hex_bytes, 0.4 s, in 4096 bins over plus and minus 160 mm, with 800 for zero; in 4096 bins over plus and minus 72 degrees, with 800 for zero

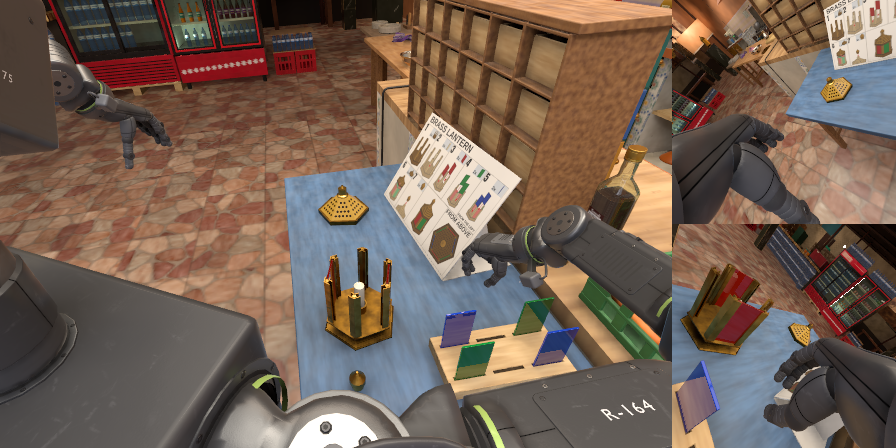R 239 510 497, -7 99 12, -63 -14 76, 26, tips 12 20 105, 20 58 106, 5 59 105, -8 34 55, -18 33 50. L -381 297 656, 0 100 0, -36 0 -93, 81, tips 13 10 103, 18 -89 104, 3 -90 105, -11 -90 102, -24 -88 86. Base. Camera 683, -4 60 80, 100 6 0

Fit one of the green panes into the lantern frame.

52A5088767EE7C5A47AED8008008008008008008008008008008008007FB7F27FD8048007FF800800800000800800800800800800800800800800800800800800800800800800
